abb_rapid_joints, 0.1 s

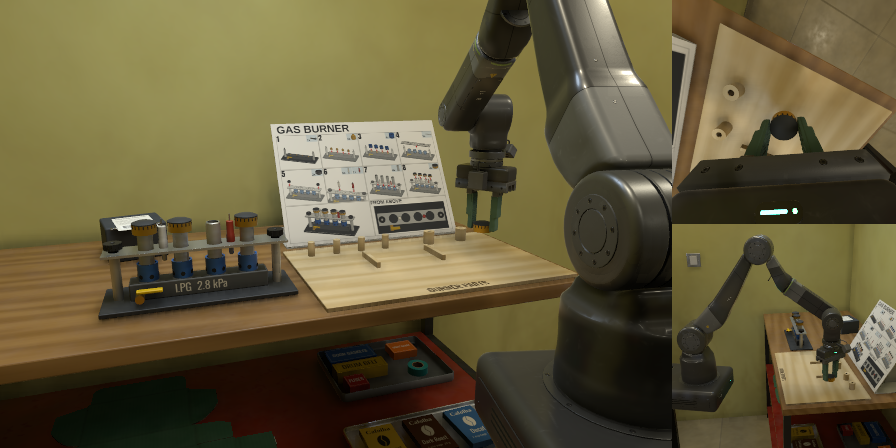R joints -4 45 80 0 55 49, 602 -27 67, 0 0 -100, -71 -70 -1, 38. Torso joints 435. Base. Camera -409 337 325, 97 -6 -24, -6 -100 -1
MoveAbsJ [-4.0,44.7,79.6,0.2,55.3,49.3], vmax, fine, tool0;
g_MoveTo 37.8;
Set_torso [435.4];
Set_base [0.0,0.0,0.0];

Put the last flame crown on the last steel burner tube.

MoveAbsJ [-9.3,41.8,82.2,0.3,55.8,54.5], vmax, fine, tool0;
g_MoveTo 0.4;
Set_base [0.0,-0.1,0.0];
